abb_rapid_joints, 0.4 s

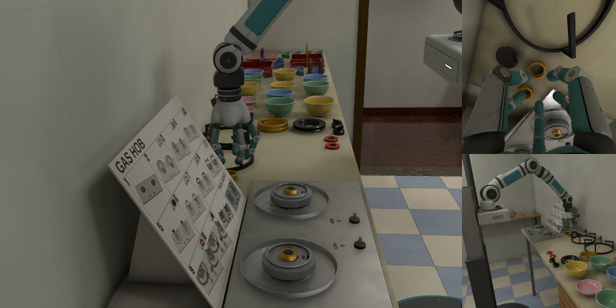R joints -10 57 81 0 42 -148, 669 104 74, 0 0 -100, -92 39 0, 53, tips 0 -35 146, 34 -11 146, 20 28 146, -20 28 146, -32 -11 146. Torso joints 840. Base. Camera 505 1265 521, 13 -93 -35, -99 -13 -4
MoveAbsJ [-9.6,57.1,81.3,0.1,41.5,-147.6], vmax, fine, tool0;
g_MoveTo 53.1;
Set_thumb [0.0,-34.8,146.0];
Set_index [33.6,-10.9,146.0];
Set_middle [20.3,28.1,145.8];
Set_ring [-19.9,27.7,146.0];
Set_little [-32.5,-10.7,145.9];
Set_torso [839.6];
Set_base [0.0,0.0,0.0];

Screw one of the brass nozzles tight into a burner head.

MoveAbsJ [-8.3,60.1,77.5,0.1,42.5,-148.6], vmax, fine, tool0;
g_MoveTo 50.1;
Set_thumb [0.0,-34.0,146.7];
Set_index [32.3,-11.0,146.9];
Set_middle [19.5,27.9,146.7];
Set_ring [-20.2,27.5,147.0];
Set_little [-32.5,-10.5,146.9];
Set_base [-0.2,0.2,0.0];
